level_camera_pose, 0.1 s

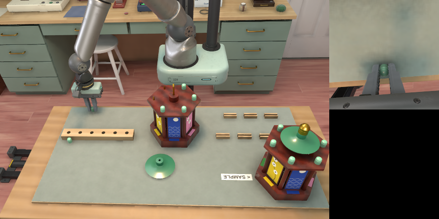R -336 792 889, 0 100 0, -100 0 5, 15. Camera 820, -3 67 74, 100 4 0
R416698472500600500400500505015

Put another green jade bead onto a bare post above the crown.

R418695472500600500400500505000
